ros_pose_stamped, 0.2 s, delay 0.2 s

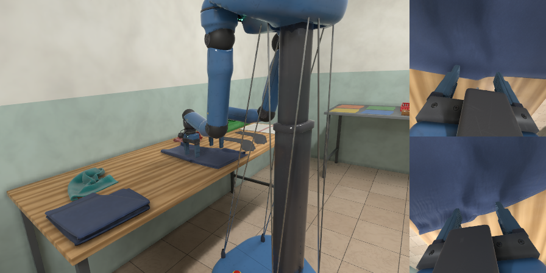R 462 -87 47, 0 0 -100, 100 10 0, 75. L 442 121 47, 0 0 -100, -99 -10 0, 75. Base. Camera -656 918 505, 75 -61 -26, -64 -76 -5
right_pose: {position: {x: 0.4620, y: -0.0871, z: 0.0473}, orientation: {x: 0.672, y: 0.741, z: -0.001, w: 0.002}}
right_gripper: {position: 0.0745}
left_pose: {position: {x: 0.4422, y: 0.1212, z: 0.0473}, orientation: {x: 0.743, y: -0.670, z: 0.000, w: 0.003}}
left_gripper: {position: 0.0749}
base: {forward: 0.0000, left: 0.0000, turn_left: 0.000}

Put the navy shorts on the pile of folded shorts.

right_pose: {position: {x: 0.4620, y: -0.0862, z: 0.0234}, orientation: {x: 0.672, y: 0.741, z: 0.000, w: 0.002}}
left_pose: {position: {x: 0.4421, y: 0.1202, z: 0.0238}, orientation: {x: 0.743, y: -0.670, z: 0.000, w: 0.003}}
